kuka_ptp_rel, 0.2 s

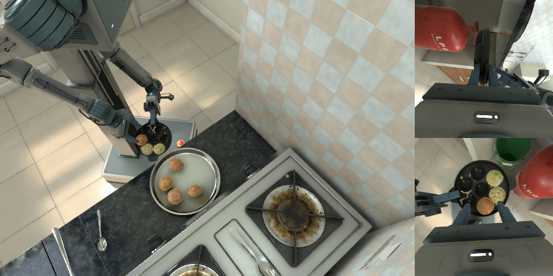R joints -62 -11 117 9 -33 -20, 97 -168 738, 41 10 -90, 6 -100 -8, 63. L joints -28 -11 64 -92 75 -55, 134 -76 676, 21 -98 -6, 1 -6 100, 18. Torso joints 855. Camera 516 -694 1728, -10 47 -87, 99 13 -4

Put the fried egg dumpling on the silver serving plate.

R: PTP_REL {A1 -0.01, A2 -0.35, A3 0.08, A4 -0.26, A5 -0.10, A6 -0.16}
L: PTP_REL {A1 0.05, A2 0.09, A3 -0.04, A4 0.13, A5 0.11, A6 0.05}
L: GRIP(0.3)
